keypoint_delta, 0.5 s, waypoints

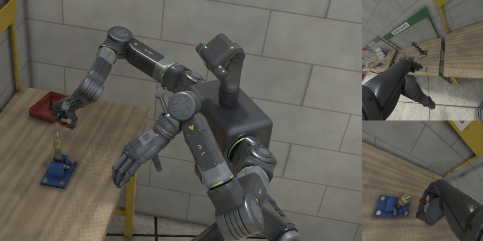R -301 1185 1569, 0 100 0, -84 0 54, 8, tips 18 30 106, 18 63 108, 6 45 63, -10 42 57, -22 42 51. L -22 923 1052, 0 100 0, 90 0 43, 96, tips 15 12 123, 21 -106 124, 4 -106 125, -13 -107 122, -28 -104 102. Base. Camera 1381, 6 58 81, 100 -10 0

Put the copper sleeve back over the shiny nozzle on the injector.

R480496469494500504507501493t499505498i501494497m500500500r500501499l501499500 L500500500500501499500500499 B500500500
